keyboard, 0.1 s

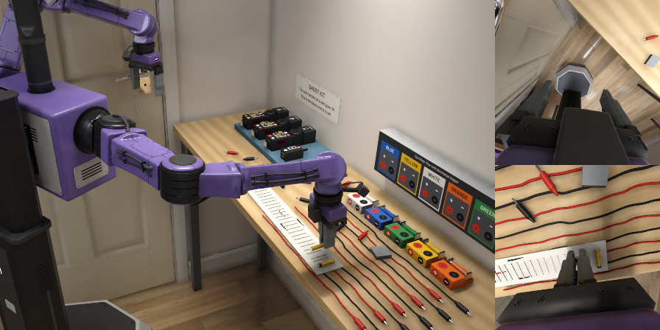R 207 778 1043, 7 100 3, 40 0 -92, 9. L -320 596 1614, 0 100 0, 81 1 -58, 94. Base. Camera 823, 1 48 88, 100 -1 0

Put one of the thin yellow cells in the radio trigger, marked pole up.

R> a4 r9 w23 i2 l4 x9
